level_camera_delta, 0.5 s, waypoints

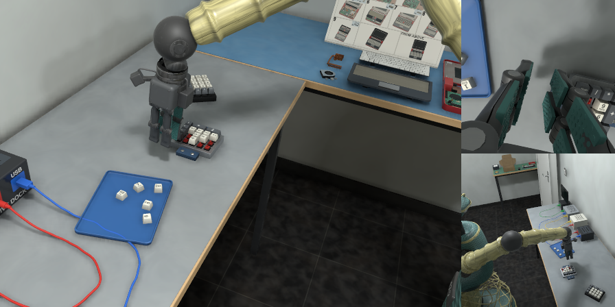R -89 593 856, -8 100 4, 41 0 91, 25. Camera 670, 6 60 80, 100 -10 0

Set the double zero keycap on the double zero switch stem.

R417526370495506491500
